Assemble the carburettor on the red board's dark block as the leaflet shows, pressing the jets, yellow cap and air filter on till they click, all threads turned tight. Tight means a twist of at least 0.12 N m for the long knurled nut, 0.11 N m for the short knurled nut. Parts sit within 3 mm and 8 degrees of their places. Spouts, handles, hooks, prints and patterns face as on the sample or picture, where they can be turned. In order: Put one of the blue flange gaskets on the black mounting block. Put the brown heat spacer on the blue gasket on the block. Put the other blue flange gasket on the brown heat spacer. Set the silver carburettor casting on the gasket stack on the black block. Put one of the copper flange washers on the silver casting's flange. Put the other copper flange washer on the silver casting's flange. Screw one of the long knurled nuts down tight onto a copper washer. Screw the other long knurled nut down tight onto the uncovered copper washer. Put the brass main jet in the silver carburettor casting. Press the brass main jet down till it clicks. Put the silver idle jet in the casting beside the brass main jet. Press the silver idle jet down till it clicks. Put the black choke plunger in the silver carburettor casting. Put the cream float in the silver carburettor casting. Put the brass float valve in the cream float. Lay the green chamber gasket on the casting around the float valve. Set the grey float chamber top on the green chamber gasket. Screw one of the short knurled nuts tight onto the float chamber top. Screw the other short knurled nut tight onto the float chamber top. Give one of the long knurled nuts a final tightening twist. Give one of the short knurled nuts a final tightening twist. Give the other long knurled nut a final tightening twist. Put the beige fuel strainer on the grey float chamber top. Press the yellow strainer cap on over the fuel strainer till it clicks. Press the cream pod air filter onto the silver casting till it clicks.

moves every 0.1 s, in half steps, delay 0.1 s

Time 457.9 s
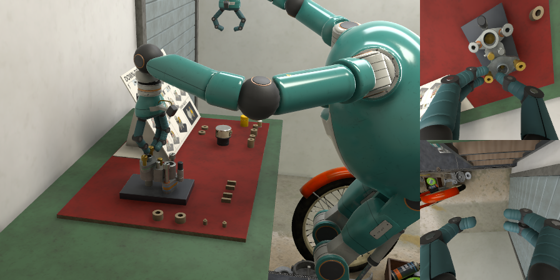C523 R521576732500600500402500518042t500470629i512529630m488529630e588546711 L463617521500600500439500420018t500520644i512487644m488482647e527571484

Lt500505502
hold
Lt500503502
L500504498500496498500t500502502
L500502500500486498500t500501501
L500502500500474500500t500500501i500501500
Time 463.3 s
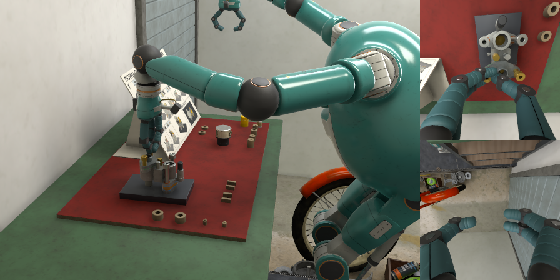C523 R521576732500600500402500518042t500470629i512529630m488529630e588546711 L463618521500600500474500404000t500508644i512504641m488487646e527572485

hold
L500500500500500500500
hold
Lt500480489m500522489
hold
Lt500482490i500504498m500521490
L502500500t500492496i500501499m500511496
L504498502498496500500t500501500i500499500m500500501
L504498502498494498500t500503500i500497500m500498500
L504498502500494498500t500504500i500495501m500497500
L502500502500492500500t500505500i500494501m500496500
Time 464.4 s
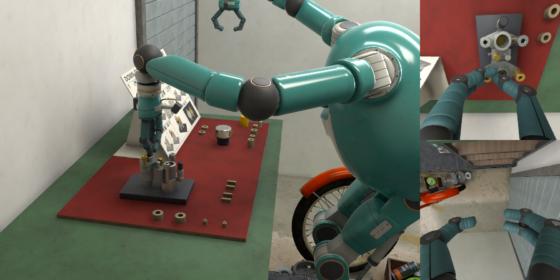C523 R521576732500600500402500518042t500470629i512529630m488529630e588546711 L463618521500600500476500403000t500510645i512504641m488486647e527572485

L502498500500490500500t500508500i500486503m500493500
L500500498500492500500t500508501i500485504m500496500
L500500498t500508501i500486504m500499499
Lt500506502i500491503m500501500
Lt500505502i500494502
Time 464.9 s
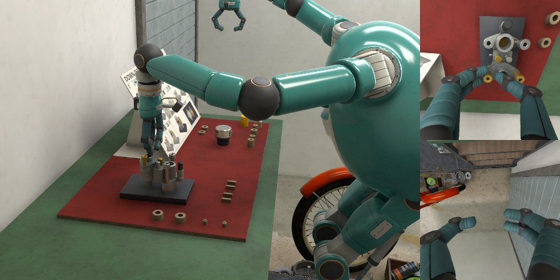C523 R521576732500600500402500518042t500470629i512529630m488529630e588546711 L464617521500600500482500402016t500518644i512488645m488481647e527572484

Lt500505501i500496501
L500490500t500501501
L500470500500502500500t500498500
L505464491500518500500
L512472481500542500500
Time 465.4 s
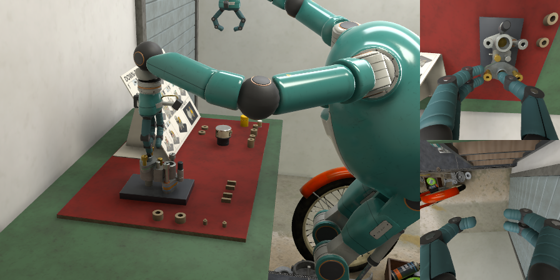C523 R521576732500600500402500518042t500470629i512529630m488529630e588546711 L464614521500600500482500402023t500522646i512482646m488482647e527570485

L519482472500560500500
L521492468500570500500
L523500466500574500500
L523502466500574500500
L523500466500574500500
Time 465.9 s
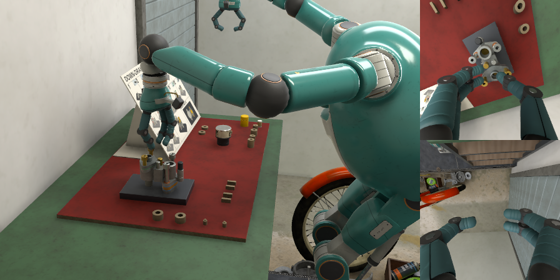C523 R521576732500600500402500518042t500470629i512529630m488529630e588546711 L469610514500600500433500426021t500520646i512481646m488482647e531568477

L523500466500574500500
L519508470500566500500
L515518474500556500500
L510526483500538500500
L505528493
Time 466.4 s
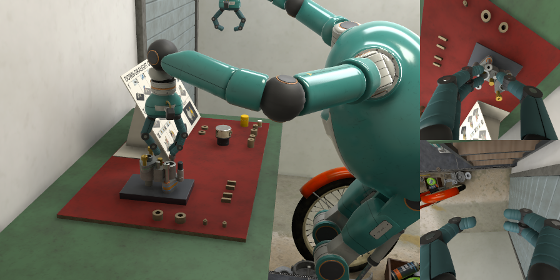C523 R521576732500600500402500518042t500470629i512529630m488529630e588546711 L474612505500600500402500480021t500520646i512481646m488482647e538567469

L502522500
L500510500500500500500
hold
hold
hold
L498510500
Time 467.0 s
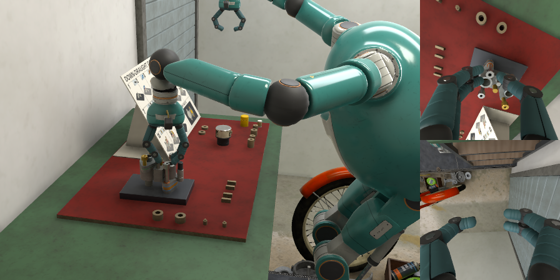C523 R521576732500600500402500518042t500470629i512529630m488529630e588546711 L475617504500600500401500487021t500520646i512481646m488482647e539568468

L498520502
L500524502
L500518500
L500512500
L500504500
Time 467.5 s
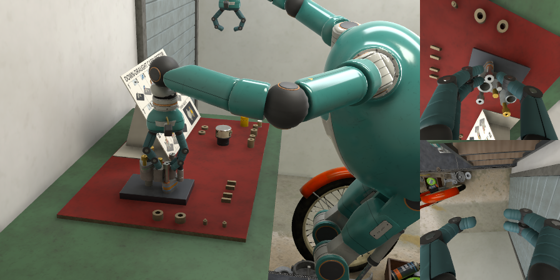C523 R521576732500600500402500518042t500470629i512529630m488529630e588546711 L475621504500600500401500487021t500520646i512481646m488482647e539570468

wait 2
L498500500t500494500i500504501m500506500
Li500504501
L498500500t500494500i500505500
Lt500494500i500506500
Lt500494499i500506499m500501499
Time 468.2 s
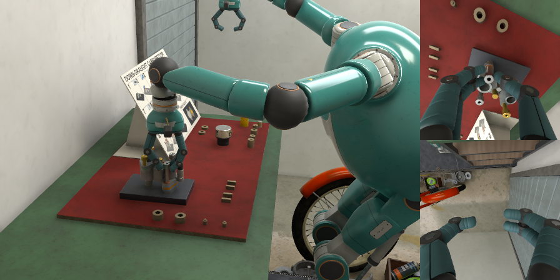C523 R521576732500600500402500518042t500470629i512529630m488529630e588546711 L474621504500600500401500487012t500515646i512485647m488486647e539570468

Lt500499499i500506499
L500500500500502500500i500506499
L500500500500510500500i500505500
L500500500500522500500
L498500500500532500500t500496498i500501499m500504498
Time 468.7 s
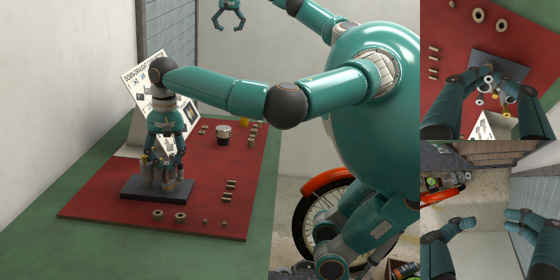C523 R521576732500600500402500518042t500470629i512529630m488529630e588546711 L474621505500600500400500490007t500513646i512493646m488485647e539570468

L498498500500538500500t500489496i500505497m500508497
L498498500500540500500t500488495i500506496m500510496
L498498500500542500500
L500498500500542500500t500489495i500505498m500511496
L500498500500540500500i500502499
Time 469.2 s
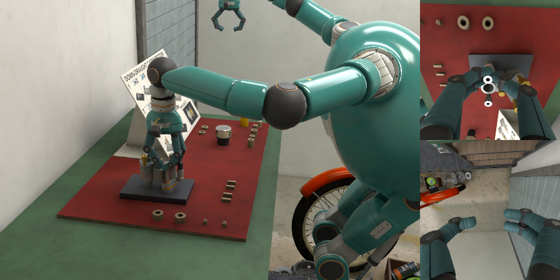C523 R521576732500600500402500518042t500470629i512529630m488529630e588546711 L474621505500600500403500525001t500511645i512498644m488486646e538570469

L500498500500540500500t500487494i500502500m500513495
L500498500500540500500t500484492i500503499m500515494
L500498498500530500500t500482491i500505498m500517493
L500498498500520500500t500481489i500508496m500518492
L500498496500514500500t500479488i500509495m500520491
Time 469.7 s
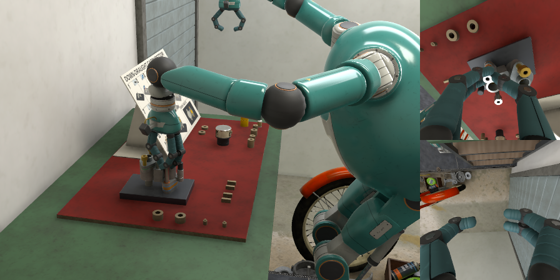C523 R521576732500600500402500518042t500470629i512529630m488529630e588546711 L473621505501600500418500557000t500510644i512499644m488487646e538570469

L500500500500498500500
Li500507496m500519491
Li500506497m500521490
hold
hold
L502498498500498500500t500483491i500505498m500517493
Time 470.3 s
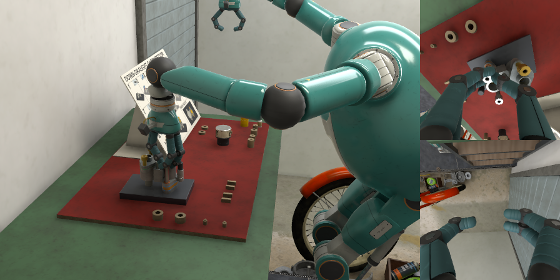C523 R521576732500600500402500518042t500470629i512529630m488529630e588546711 L473622506501600500419500558000t500509644i512500643m488487646e538570469

L502498498500494500500t500494497i500502499m500507498
L502498498500492500500t500501500i500499500m500499500
L500498498500492500500t500502500i500498500m500498500
L500498498500492500500t500502500i500496500m500497500
L500498498500492500500t500503500i500495500m500496500
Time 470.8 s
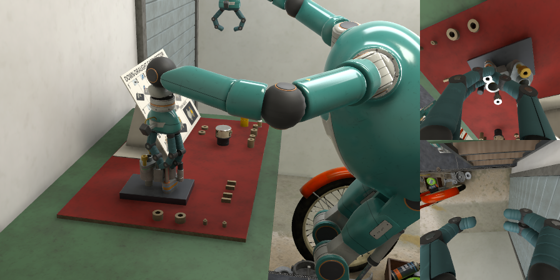C523 R521576732500600500402500518042t500470629i512529630m488529630e588546711 L473621505501600501415500553002t500512645i512499643m488485647e538570469

L500498498500494500500t500507500i500485502m500493500
Li500481504m500493500
Lt500505501i500480504m500493500
Li500491502m500499500
Li500499501m500503500
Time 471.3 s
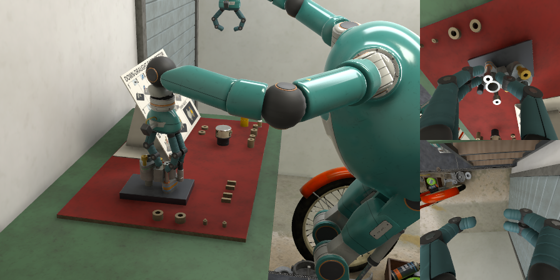C523 R521576732500600500402500518042t500470629i512529630m488529630e588546711 L473621505501600501413500550022t500519645i512480646m488477646e538570469

Lm500505500
L500492502t500499500i500501500m500501500
L500476502t500496499i500503499m500502499
L496458500500496500500t500499500i500501500m500501500
L488442501500488500500t500501500i500501500m500502500
